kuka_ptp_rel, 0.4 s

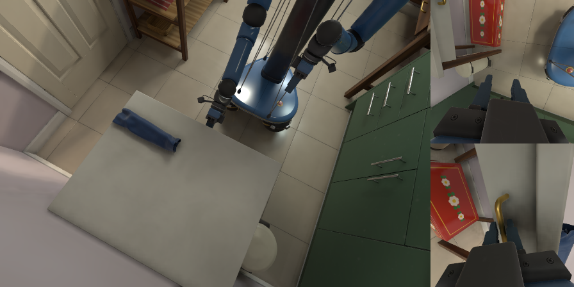R joints -7 16 62 -18 -17 -70, 706 -163 695, 87 1 -49, 49 1 87, 20. L joints -32 -8 134 -10 -106 -67, 391 67 836, 38 -3 -93, -92 7 -38, 40. Torso joints 587. Base. Camera 978 -50 1521, -30 -6 -95, -45 89 8

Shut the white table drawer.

R: PTP_REL {A1 -0.01, A2 -0.29, A3 0.62, A4 0.32, A5 -0.38, A6 -0.33}
R: GRIP(27.8)
